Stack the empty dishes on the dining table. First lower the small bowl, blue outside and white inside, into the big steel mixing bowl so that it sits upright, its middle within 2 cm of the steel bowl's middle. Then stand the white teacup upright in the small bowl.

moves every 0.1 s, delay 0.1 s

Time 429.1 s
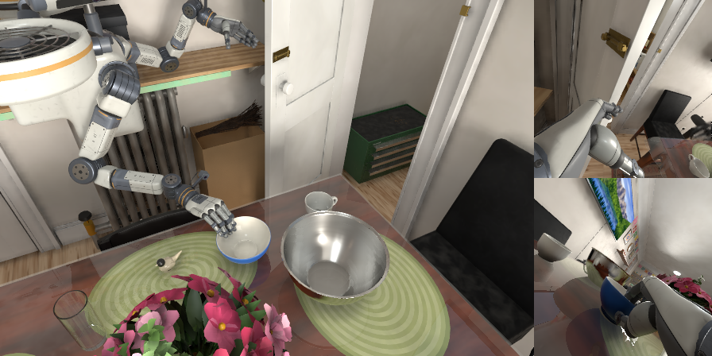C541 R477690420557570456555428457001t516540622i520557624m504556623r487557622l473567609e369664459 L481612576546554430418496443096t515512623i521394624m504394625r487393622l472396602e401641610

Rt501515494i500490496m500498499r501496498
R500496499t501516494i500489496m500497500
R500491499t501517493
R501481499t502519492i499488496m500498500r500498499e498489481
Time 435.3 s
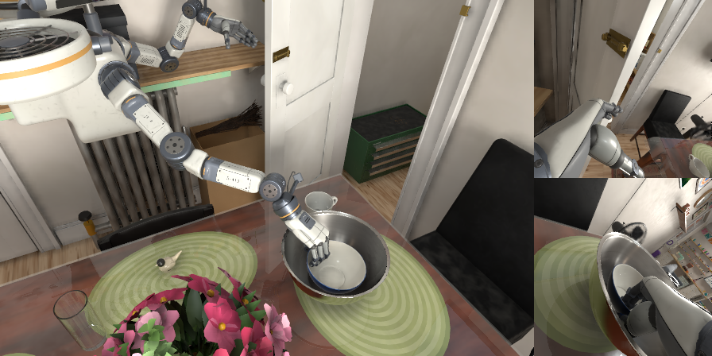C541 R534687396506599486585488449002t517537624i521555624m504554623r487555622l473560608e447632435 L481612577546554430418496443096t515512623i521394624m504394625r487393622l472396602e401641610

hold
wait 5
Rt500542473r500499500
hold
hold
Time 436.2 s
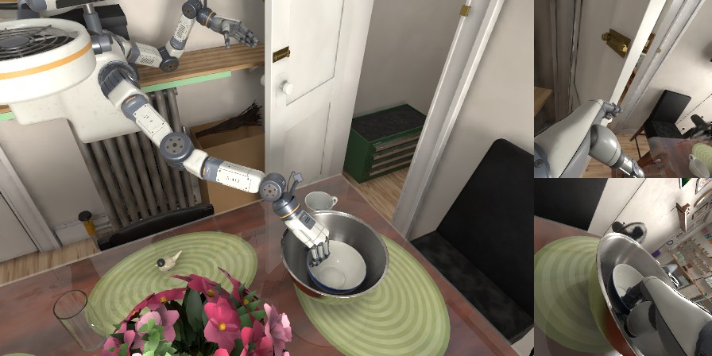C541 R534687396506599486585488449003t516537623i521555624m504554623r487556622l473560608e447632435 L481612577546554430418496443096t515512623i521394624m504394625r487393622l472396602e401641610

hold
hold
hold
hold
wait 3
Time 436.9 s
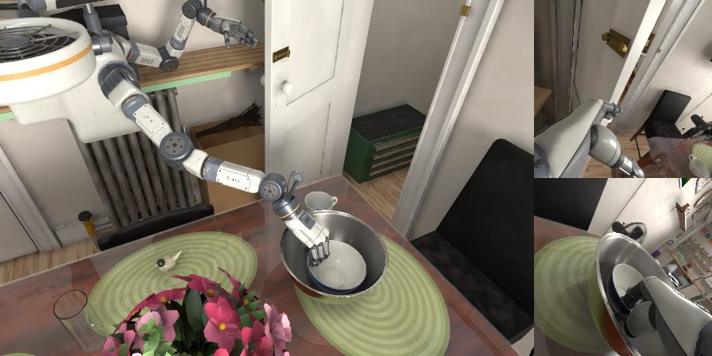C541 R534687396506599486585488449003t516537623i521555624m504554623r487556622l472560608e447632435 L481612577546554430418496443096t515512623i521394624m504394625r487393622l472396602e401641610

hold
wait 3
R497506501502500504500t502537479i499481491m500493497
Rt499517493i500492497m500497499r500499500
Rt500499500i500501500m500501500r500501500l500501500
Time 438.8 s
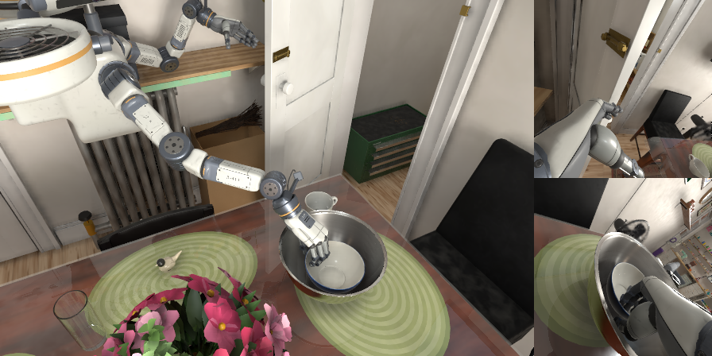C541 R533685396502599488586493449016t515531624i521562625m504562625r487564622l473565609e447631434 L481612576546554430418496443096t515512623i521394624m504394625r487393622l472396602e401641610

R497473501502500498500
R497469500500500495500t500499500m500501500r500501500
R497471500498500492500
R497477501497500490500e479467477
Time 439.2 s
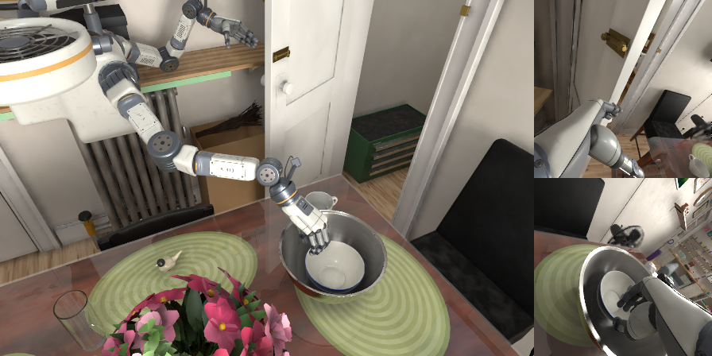C541 R531672396509599488585486449018t515530624i521563625m504563625r487564622l473566609e440625426 L481612576546554430418496443096t515512623i521394624m504394625r487393622l472396602e401641610

R498480503496499488500i500501500m500501500r500501500l500501500
R497483506496499488500
R496485508496499489500t500498500i500502500m500502500r500501500l500502500
R495484507496499488500
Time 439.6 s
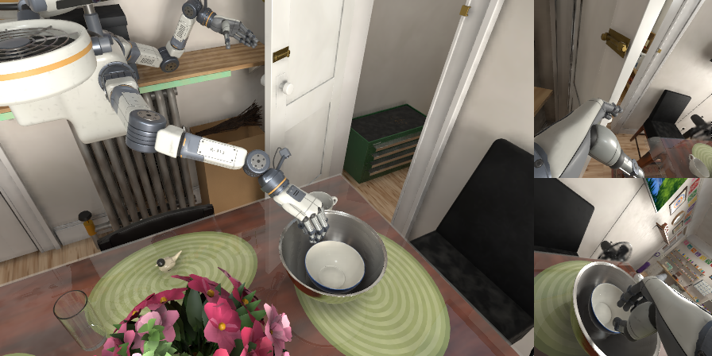C541 R531664398526594480581467452020t515530624i521564625m504564625r487565622l473567609e435602422 L481612576546554430418496443096t515512623i521394624m504394625r487393622l472396602e401641610

R495482509496499486500t500497500i500503500m500503500r500503500l500503500
R497486522496498487500
R500490536495497488500t500497500i500504500m500503500r500504500l500503500
R502494545495496489500
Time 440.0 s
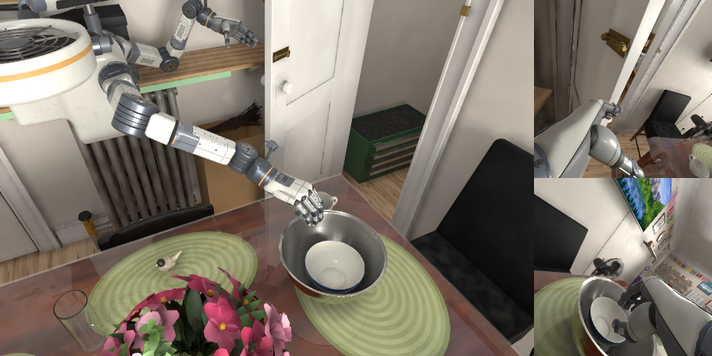C541 R531657407545586474575448458026t515527624i521567625m504567625r487568622l473570609e431597421 L481612576546554430418496443096t515512623i521394624m504394625r487393622l472396602e401641610

R502499547496496491500t500497500m500502500l500502500
R503505547497497493500
R503508547498498495500i500501500m500502500r500502500l500502500
R503512545499498497500
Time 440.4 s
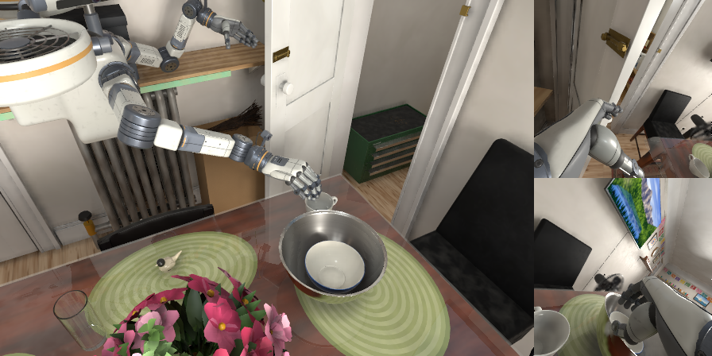C541 R532658428555579472570438464031t515524624i521569625m504570625r487570622l473572609e433607421 L481612576546554430418496443096t515512623i521394624m504394625r487393622l472396602e401641610

R503515543499498498500t500498500i500502500m500502500l499502500
R504521540501499502500
R504526535503499506500
R503525526503499507500
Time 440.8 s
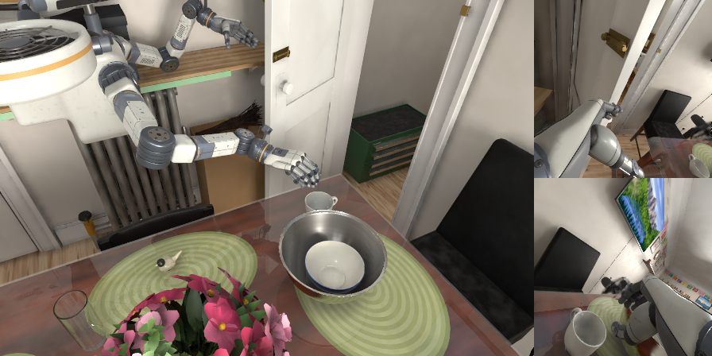C541 R534667446554580474572441465034t515522624i521571625m504571625r487571622l472574609e438624425 L481612576546554430418496443096t515512623i521394624m504394625r487393622l472396602e401641610

R502520518503499506500
R501511510
hold
hold
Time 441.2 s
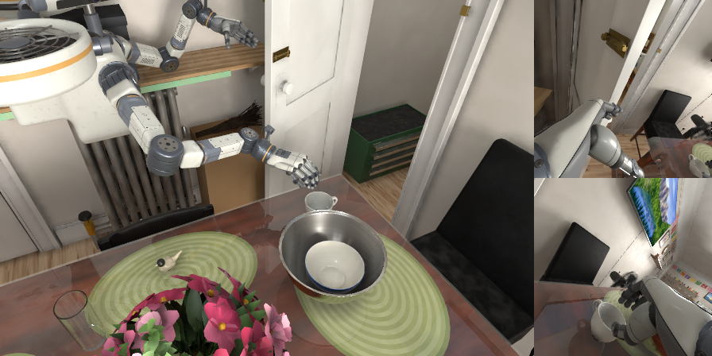C541 R534673451549584477576445464034t515522624i521571625m504571625r487571622l472574609e440629428 L481612576546554430418496443096t515512623i521394624m504394625r487393622l472396602e401641610

R500500500
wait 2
R501503500501500502500l500499500
R501507501501500504500r500498500l500497500
R502512502502500505500t501510498i500494499m500497499
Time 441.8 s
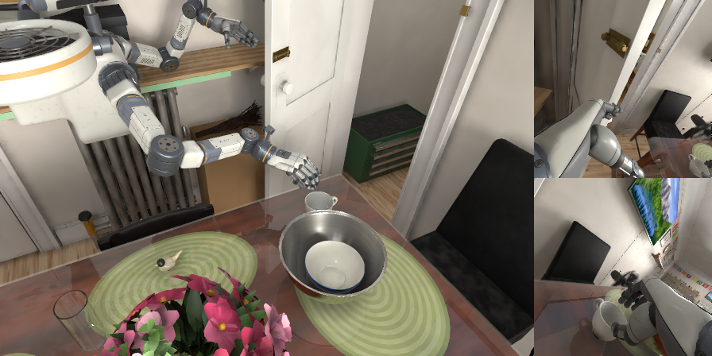C541 R534674451547585478577448464034t515522624i521571625m504571625r487571622l472573609e441630429 L481612576546554430418496443096t515512623i521394624m504394625r487393622l472396602e401641610

R503516502503500506500t500504501i500495500m500495500r500496500l500496500
R503517501502500505500t500503501
R502516500501500502500t500503500i500498500m500499500r500496500l500496500
R501516500t502520494i500489497m500494498
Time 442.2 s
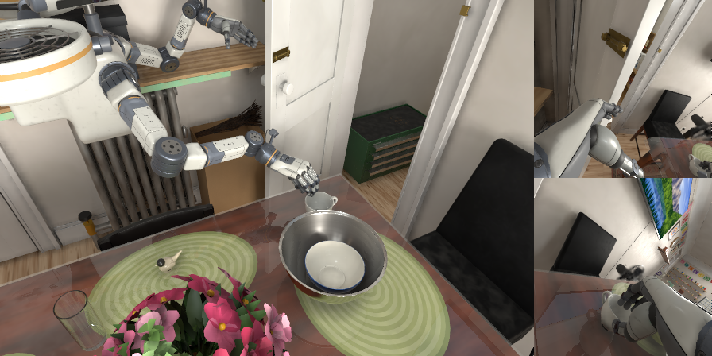C541 R535682452541589481580454462024t515528624i521566625m504567625r487567622l472569609e442633431 L481612576546554430418496443096t515512623i521394624m504394625r487393622l472396602e401641610

R501515499t501506498i500497499m500498499r500494500l500495500
R501512500t501515495i500492498m500495499l500496500
R500508500500500501500t499489503i500505502m500497501r500495500l500494500
R500504500r500495500l500494500
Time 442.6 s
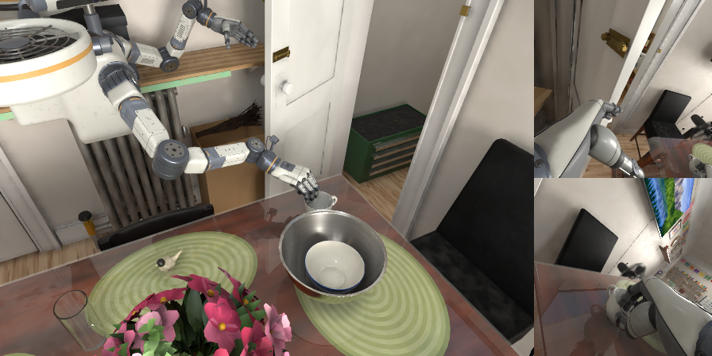C541 R536687452541589480581455462006t516540621i521561624m504562624r487561622l472563609e442636432 L481612576546554430418496443096t515512623i521394624m504394625r487393622l472396602e401641610

Rm500497501r500495500l500494500
Rm500496500r500494500l500494500
Rm500495500r500494500l501493500
Rm500495500r500495500
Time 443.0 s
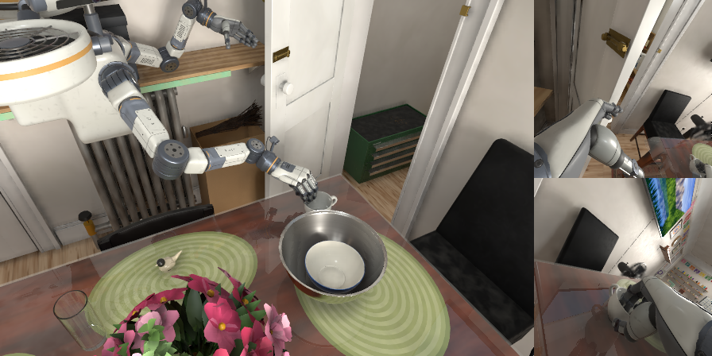C541 R536687452541589480581455462018t515529624i521565626m504557625r487554622l471556610e442636432 L481612576546554430418496443096t515512623i521394624m504394625r487393622l472396602e401641610

Rm500495500
Rm500495500l502498499
Rt501512497i500493498m500498498r501503500l502502499
Rt503529490i500484495m500494497r500502500
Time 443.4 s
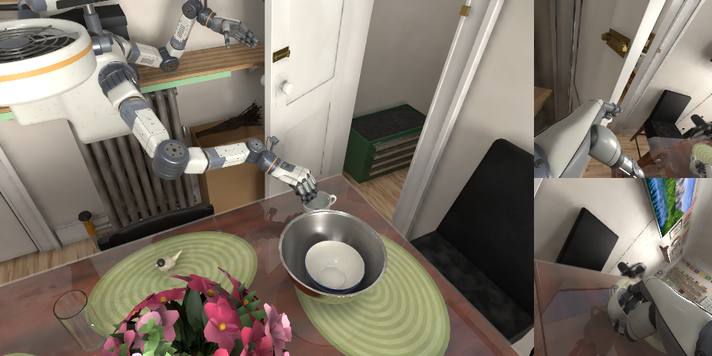C541 R536687452541589480581455462012t515531624i521563625m504552625r487552622l472554609e442636432 L481612576546554430418496443096t515512623i521394624m504394625r487393622l472396602e401641610

Rt505541479i499477490m501491494r500502500
Rt505534480i499480491m501491495l501499500
Rt504531481i500478490m501489494r500499500l501495499
R500500501t502528484m500487494
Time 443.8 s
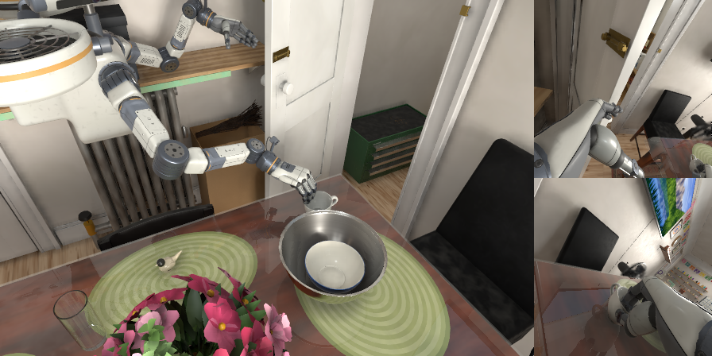C541 R536687452541589480581455462000t519544620i518557623m506551624r487553622l473555609e442636432 L481612576546554430418496443096t515512623i521394624m504394625r487393622l472396602e401641610

R500495501t501529483m499486493r500498500l500496500
R500488500i502479491m499486493r500498500
R501476497t500529483i503477490r500497500
R501466494500501499500
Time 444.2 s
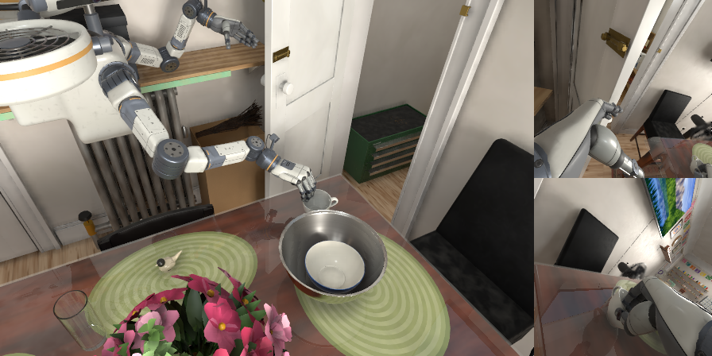C541 R536682451540589481581455462000t520545620i518557624m504549624r487551622l473551609e442633431 L481612576546554430418496443096t515512623i521394624m504394625r487393622l472396602e401641610

R501459490t498530482i501476489m501485492r502493496l500499500
R501456485500502500500r502492496
R501456480500502500500
R502459475500502500500t496532481i500478488m501487492r500497498
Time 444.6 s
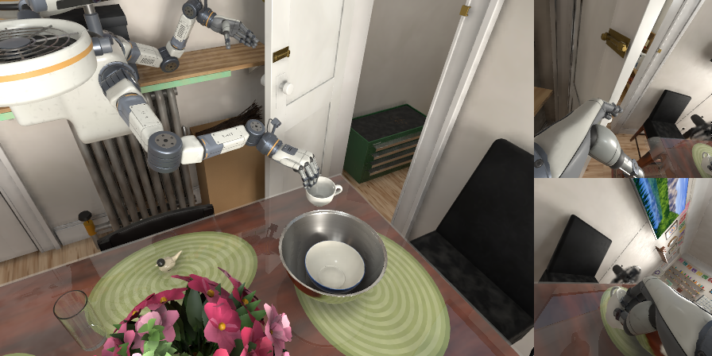C541 R536664445540589480580455460000t522544621i520555625m504547624r488548621l473550609e440623426 L481612576546554430418496443096t515512623i521394624m504394625r487393622l472396602e401641610

R503464470499502500500
R502471466499503499500t495532481m501488492r500498499
R502482462500504499500
R503491458500504500500t494531481i500477488
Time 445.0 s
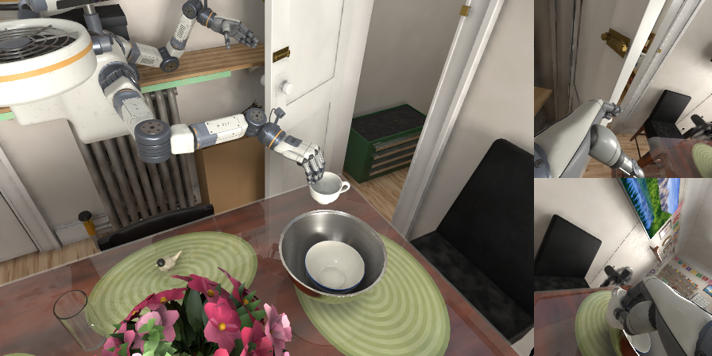C541 R537651430540589478578455456000t522544621i519556624m504547624r488548621l473550609e436613422 L481612576546554430418496443096t515512623i521394624m504394625r487393622l472396602e401641610

R503497455500503500500
R503500454499503500500t493531481m501487491
R503501454499504500500
R503501456500504500500t492531481r501496498
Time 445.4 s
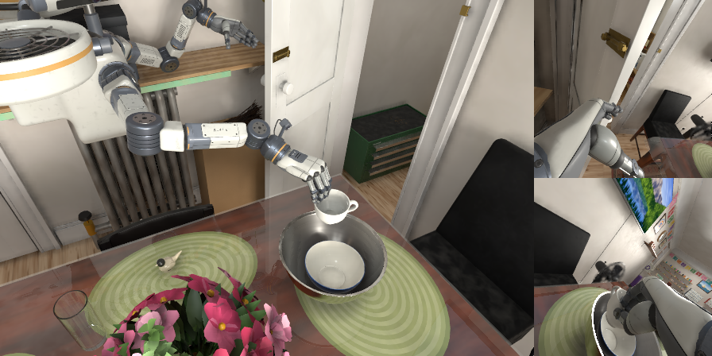C541 R538651410538589476576455452000t522544621i520556624m504547624r488549621l473550609e434608421 L481612576546554430418496443096t515512623i521394624m504394625r487393622l472396602e401641610

R503500457500504499500
R503500459499504499500t491531481
R502500468499503500500
R501500480
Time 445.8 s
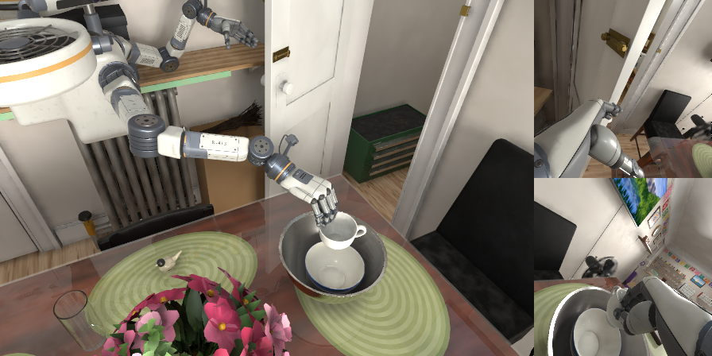C541 R539651393537589474573455449000t521544621i520556624m504547624r488549621l473551609e435611422 L481612576546554430418496443096t515512623i521394624m504394625r487393622l472396602e401641610

R501499491t490531480r500497499l501500500
R500498497500501499500
R500499500
hold
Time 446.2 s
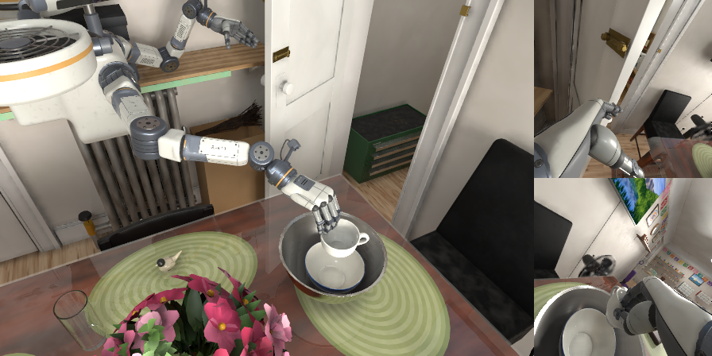C541 R539651390537589474572455448000t521544621i520556624m504548624r488549622l473551609e436612422 L481612576546554430418496443096t515512623i521394624m504394625r487393622l472396602e401641610

hold
Rm501486490r501496498l501499500
hold
Rl502498499
R500501500
R500508501499499501500
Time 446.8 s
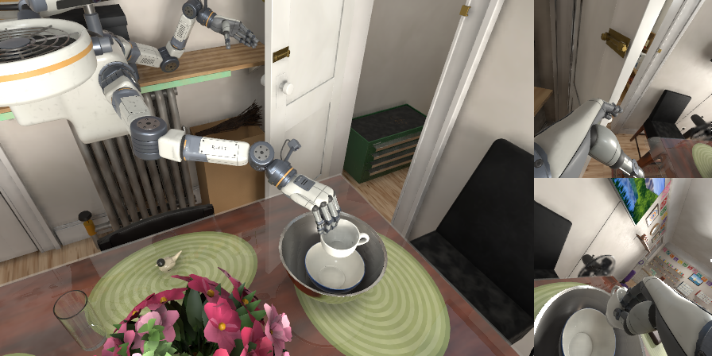C541 R539651390537589474572455448000t521544621i520556624m504547624r488549621l474550609e436612422 L481612576546554430418496443096t515512623i521394624m504394625r487393622l472396602e401641610

R500518501499498503500
R500528500498498504500
R501536501498497505500
R501540501498496506500
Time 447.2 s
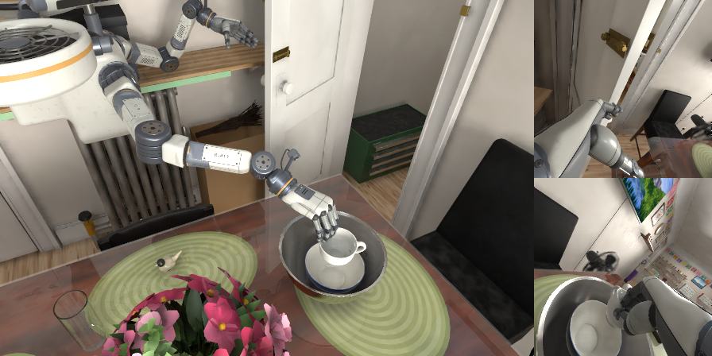C541 R539663391532591473577458452000t521544621i520556624m504547624r488549621l475549609e438618424 L481612576546554430418496443096t515512623i521394624m504394625r487393622l472396602e401641610

R500539501498496506500
R500535501498497505500m501485489l499500500
R500528501499498503500
R500519501
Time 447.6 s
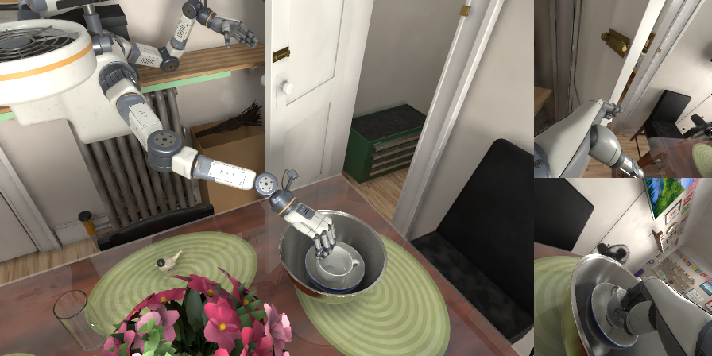C541 R539679391527592473582463456000t521544621i520556624m504547624r488549621l474549609e442627428 L481612576546554430418496443096t515512623i521394624m504394625r487393622l472396602e401641610

R500513500
R500509500
R500506500
hold
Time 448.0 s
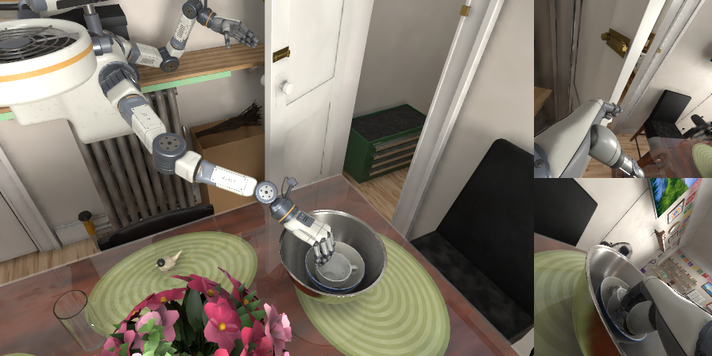C541 R539683391527592473582463456000t521544621i520556624m504548624r488549621l474549609e443629430 L481612576546554430418496443096t515512623i521394624m504394625r487393622l472396602e401641610

hold
hold
R501501499t496517492i500488495m500492495r500499499
Rt501500500i500499500m500499500r500499500
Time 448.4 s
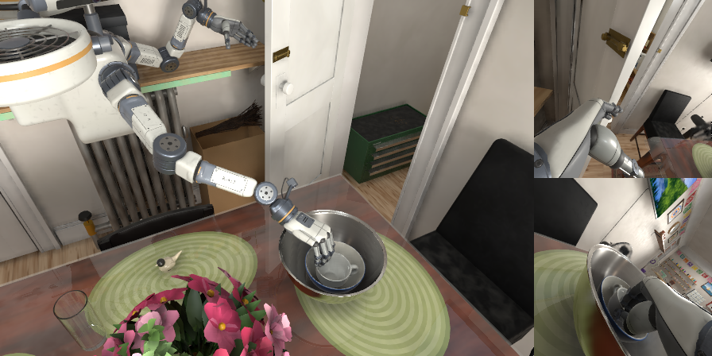C541 R539683391527592473582463457000t521544621i520556624m503548624r488549621l474549609e443630430 L481612576546554430418496443096t515512623i521394624m504394625r487393622l472396602e401641610

R501500499t500498500i500502500m501502500r500502500l500502500
R501499499t499496500i500504500m502504500r500505500l500504500
R501496500t496494501i500506500m500513501r500513501l499511501
R500491501t493491502i501507501m500512501r500511500l498510500
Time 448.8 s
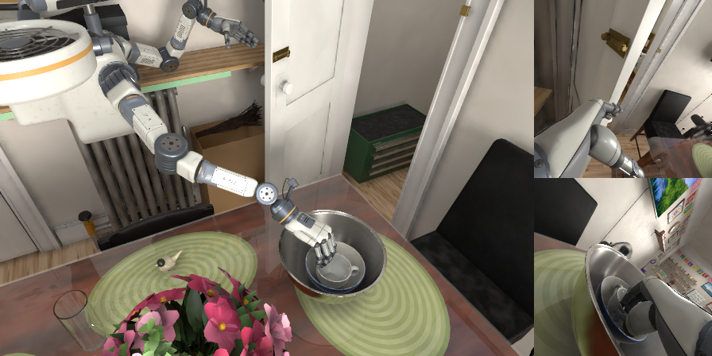C541 R540683391527592473582463456003t522539622i520560625m504553625r488554621l473554609e443630431 L481612576546554430418496443096t515512623i521394624m504394625r487393622l472396602e401641610

R499482500t492491502l499509500
R499474500501500499500t495493501i501500500r500503500l500506500e493481490
R497466501502500495500t498497501m500501500
R494462502502500492500i500499500m500503500r500503500l500504500 L500500500
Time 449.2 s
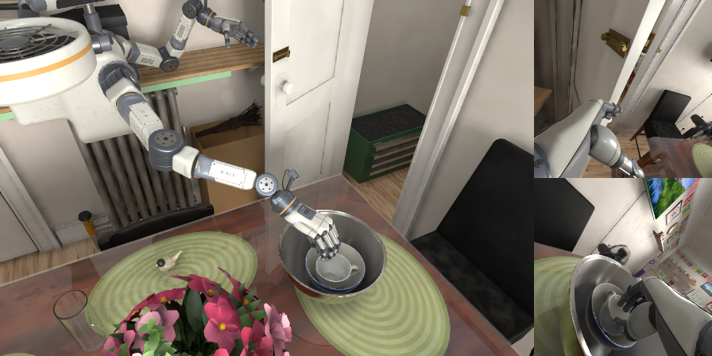C541 R539672391530592474581461456018t515530624i521563625m504562625r488562622l473564609e440622426 L481612576546554430418496443096t515512623i521394624m504394625r487393622l472396602e400641610

R491464505501500491500i500501500
R489470510500500490500t500499500i500502500m500503500r500503500l500503500
R484481515499501491500t500497500i500503500m500503500r500503500l500503500e485459493
R478493519499503493500t500498500i500502500m500502500l500502500
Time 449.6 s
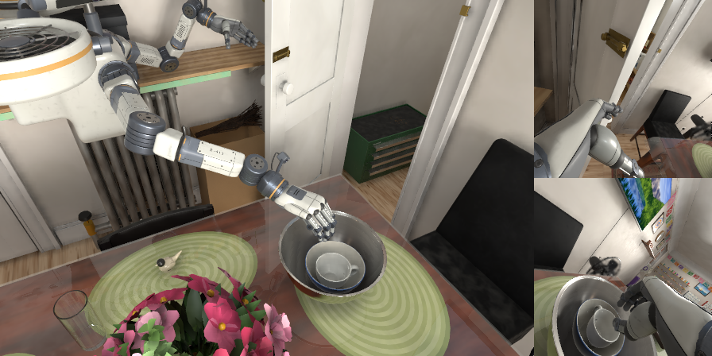C541 R534659395542586472574449456022t515529625i521565625m504565625r488566621l472568609e433604420 L481612576546554430418496443096t515512623i521394624m504394625r487393622l472396602e401641610

R476499521499504493500t500496500i500504500m500504500r500504500l500504500
R475501523498505494500t500498500i500502500m500502500r500502500l500502500
R475501523497505495500t500495500i500505500m500505500r500505500l500505500
R477501522497505495500t501498500i500502500m500501500r500502500l500502500
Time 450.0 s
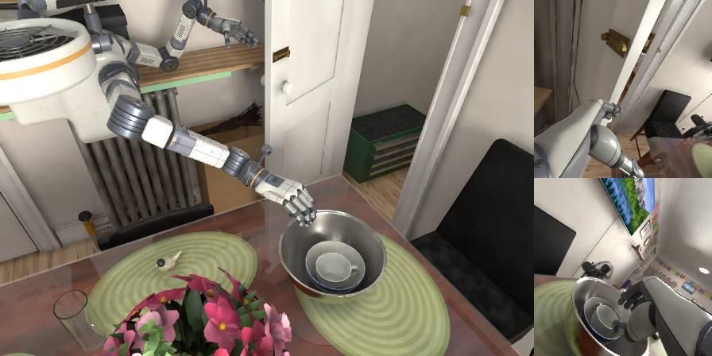C541 R524658404548580465566441454029t514525625i521569625m504569625r488569621l472571609e429596420 L481612576546554430418496443096t515512623i521394624m504394625r487393622l472396602e401641610

R481502518498504496500t501495500i500504500m500504500r500504500l500504500
R485502513498503497500i500503500
R491501508499502498500
Rt500499500
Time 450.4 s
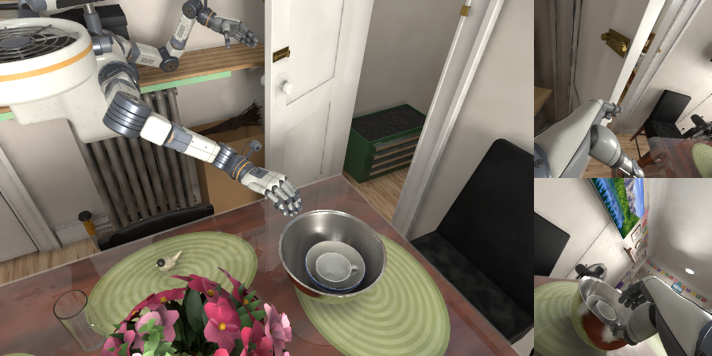C541 R517658410551576461561436453037t515521625i521573625m504573625r488573621l472575609e428595420 L481612576546554430418496443096t515512623i521394624m504394625r487393622l472396602e401641610

hold
hold
hold
R503508500500501500500t500501500i500499500
R506516498i500501500r500498500l500498500
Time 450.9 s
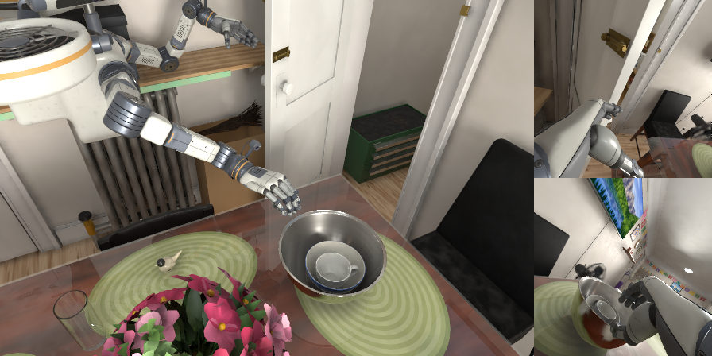C541 R517660410551577460560436453037t515521625i521573625m504573625r488573621l472575609e429597420 L481612576546554430418496443096t515512623i521394624m504394625r487393622l472396602e401641610

R509523497500501500500t500508499i500497500m500498500
R509526497t500504500i500496500m500495500r500496500l500496500
R508524497500501500500t500509498i500495499m500497499
R505518496t502521494i500489497m500494498r500495500l500495500
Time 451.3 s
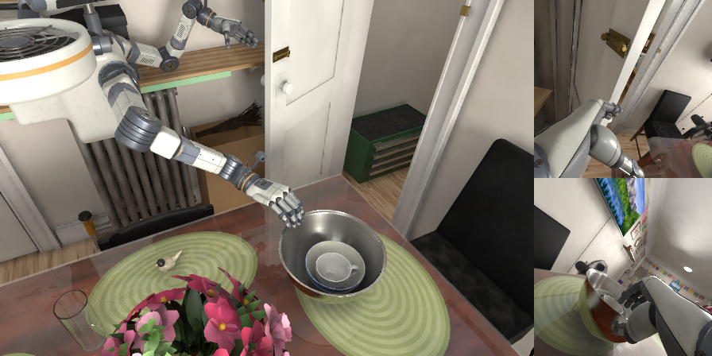C541 R521670408550577460560436452028t515527624i521569625m504569625r488570621l472571609e433607420 L481612576546554430418496443096t515512623i521394624m504394625r487393622l472396602e401641610

R503514497t500502500i500496500m500495500r500495500l500495500
R502510497t499493502m500497501r500495500l500495500
R502506498i500505502m500497501r500495500l500498500
Rm500496500r500495500l501500500
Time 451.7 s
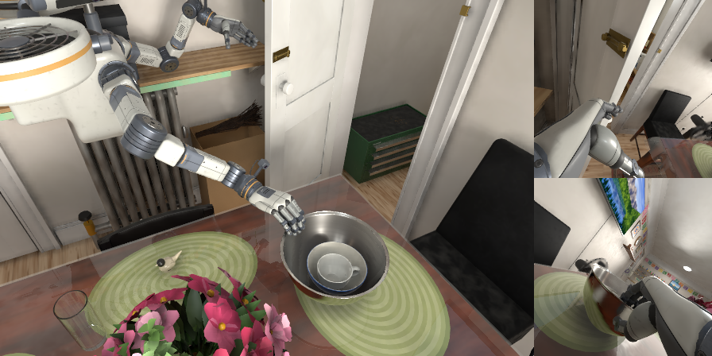C541 R522674407550576459560436452023t515527624i521566625m504565625r488563622l472568609e434611421 L481612576546554430418496443096t515512623i521394624m504394625r487393622l472396602e401641610

Rm500495500r500495500l500501500
Rt500499500m500495500r500495500l499500500
Rm500495500r500495500l499500500
Rm500495500r500500499
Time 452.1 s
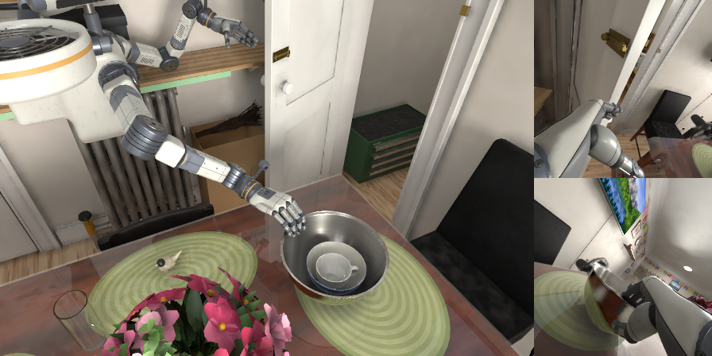C541 R522674407550577460560436452024t515525624i521569626m504559625r488559622l472569609e434611421 L481612576546554430418496443096t515512623i521394624m504394625r487393622l472396602e401641610

Rt501509498i500495499m500498499r500498499l500499500
Rt503526492i499485496m500494497r500496498l500498500
Rt505540482i499478492m501490494l500497500
R500500500t505539480i499480492m501488494r501494498l500497500
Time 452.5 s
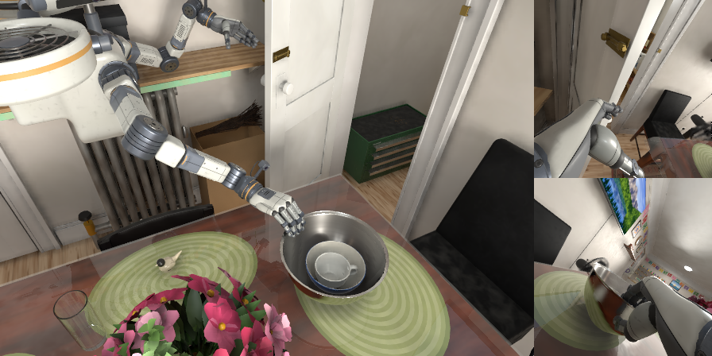C541 R522675408550577460560436452010t516534623i520559624m504558625r487558621l472569609e434611421 L481612576546554430418496443096t515512623i521394624m504394625r487393622l472396602e401641610

R502499498t505538479i500482492m501486493r501493497l500496499
R504499497t504534481i500482492m500486493r501493497l500495499
R506498495t503527485i500483493m500487494r500497499l500495499
R507499493t502527485l500496500
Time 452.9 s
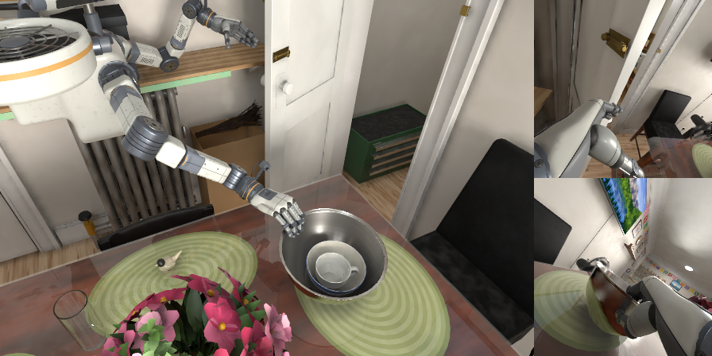C541 R524675407550577460560436452000t518543620i522557623m504554624r488555620l473565609e434612421 L481612576546554430418496443096t515512623i521394624m504394625r487393622l472396602e401641610

R508499493
R508498494t500528484m501489494l500496500
R507499495
R505499496
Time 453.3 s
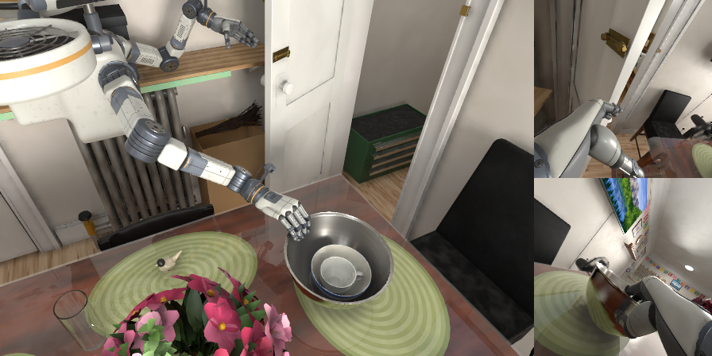C541 R527675404549577460560437452000t519542620i525556623m505553624r488554620l474564609e435614421 L481612576546554430418496443096t515512623i521394624m504394625r487393622l472396602e401641610

hold
hold
hold
hold
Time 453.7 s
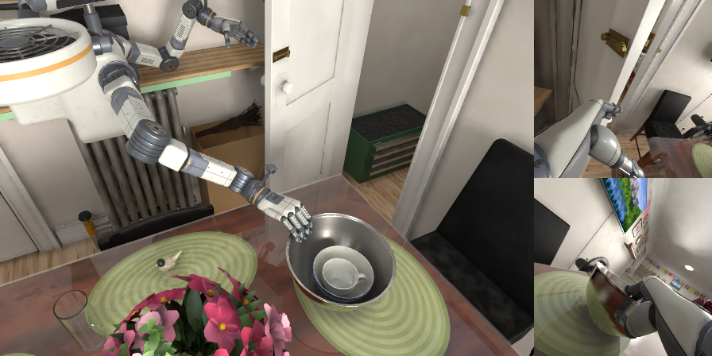C541 R528675403549577460560436452000t519542621i525556623m506552624r488553620l474563609e435614422 L481612576546554430418496443096t515512623i521394624m504394625r487393622l472396602e401641610

R500499500t498528484i495483492r501498499l500496499
R500498500
hold
Rt500526486l501498500
